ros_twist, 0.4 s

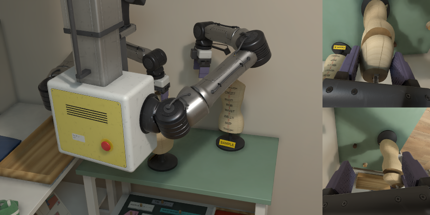R 540 -119 409, -6 8 -99, -81 -59 0, 86. L 377 2 335, 10 1 -100, 11 99 3, 56. Base. Camera -1025 -772 1126, 78 42 -46, 46 -89 -4

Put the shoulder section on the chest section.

right_twist: {linear: {x: 0.000, y: 0.000, z: 0.000}, angular: {x: 0.00, y: 0.00, z: 0.00}}
right_gripper: {position: 0.086}
left_twist: {linear: {x: -0.003, y: 0.001, z: -0.056}, angular: {x: -0.05, y: -0.43, z: -0.02}}
left_gripper: {position: 0.077}
cmd_vel: {linear: {x: 0.000, y: 0.000}, angular: {z: 0.000}}
